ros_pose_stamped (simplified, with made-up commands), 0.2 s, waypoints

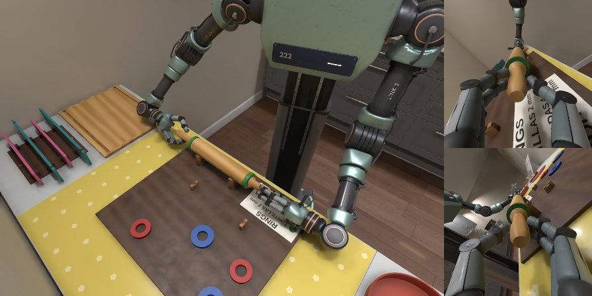R 240 -398 72, 32 95 -1, 61 -22 -76, 28, tips 0 -23 145, 12 23 147, -12 22 146. L 365 -25 71, -32 -95 0, -69 23 -69, 28, tips 0 23 145, 12 -22 146, -12 -22 146. Base. Camera 860 47 767, -63 -29 -72, -40 91 -1
right_pose: {position: {x: 0.2405, y: -0.3975, z: 0.0716}, orientation: {x: -0.697, y: -0.132, z: -0.348, w: 0.612}}
right_gripper: {position: 0.0276}
right_thumb: {thumb_x: 0.0000, thumb_y: -0.0226, thumb_z: 0.1450}
right_index: {index_x: 0.0115, index_y: 0.0226, index_z: 0.1465}
right_middle: {middle_x: -0.0115, middle_y: 0.0215, middle_z: 0.1463}
left_pose: {position: {x: 0.3655, y: -0.0251, z: 0.0707}, orientation: {x: 0.172, y: -0.686, z: 0.596, w: 0.380}}
left_gripper: {position: 0.0275}
left_thumb: {thumb_x: 0.0000, thumb_y: 0.0229, thumb_z: 0.1450}
left_index: {index_x: 0.0115, index_y: -0.0217, index_z: 0.1464}
left_middle: {middle_x: -0.0115, middle_y: -0.0218, middle_z: 0.1461}
base: {forward: 0.0000, left: 0.0000, turn_left: 0.000}

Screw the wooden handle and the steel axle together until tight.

right_pose: {position: {x: 0.2409, y: -0.3977, z: 0.0716}, orientation: {x: -0.653, y: -0.270, z: -0.466, w: 0.533}}
right_gripper: {position: 0.0278}
right_thumb: {thumb_x: 0.0000, thumb_y: -0.0230, thumb_z: 0.1450}
right_index: {index_x: 0.0115, index_y: 0.0227, index_z: 0.1465}
right_middle: {middle_x: -0.0115, middle_y: 0.0220, middle_z: 0.1462}
left_pose: {position: {x: 0.3657, y: -0.0241, z: 0.0708}, orientation: {x: 0.328, y: -0.628, z: 0.490, w: 0.508}}
left_gripper: {position: 0.0279}
left_thumb: {thumb_x: 0.0000, thumb_y: 0.0228, thumb_z: 0.1450}
left_index: {index_x: 0.0115, index_y: -0.0221, index_z: 0.1464}
left_middle: {middle_x: -0.0115, middle_y: -0.0217, middle_z: 0.1460}
base: {forward: 0.0000, left: 0.0001, turn_left: 0.000}
